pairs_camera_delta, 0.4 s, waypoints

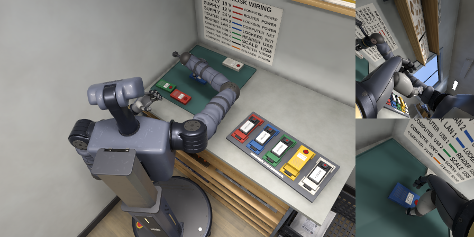R 130 -275 1539, 15 58 80, 64 -68 37, 68, tips 15 5 125, 24 88 125, 7 89 125, -10 40 66, -21 39 59. L -113 -74 1158, 64 21 -74, -44 89 -13, 52, tips 15 -14 124, 21 -80 125, 4 -80 125, -12 -81 122, -27 -83 109. Base. Camera 1154, -15 -58 -80

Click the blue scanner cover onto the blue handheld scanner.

R: position x=+4 y=+19 z=+26 grip=+1 thumb thumb_x=+0 thumb_y=+0 thumb_z=+1 index index_x=+0 index_y=+0 index_z=+0 middle middle_x=+0 middle_y=+0 middle_z=+0 ring ring_x=+0 ring_y=+0 ring_z=+0 little little_x=+0 little_y=+0 little_z=-1 | L: position x=+1 y=+0 z=+0 rotation rx=+0.0 ry=-0.1 rz=+0.0 thumb thumb_x=+0 thumb_y=+1 thumb_z=+0 index index_x=+0 index_y=+0 index_z=+0 middle middle_x=+0 middle_y=+0 middle_z=+0 ring ring_x=+0 ring_y=+0 ring_z=+0 little little_x=-1 little_y=-1 little_z=+1 | base forward=+0 left=+0 turn_left=+0.0
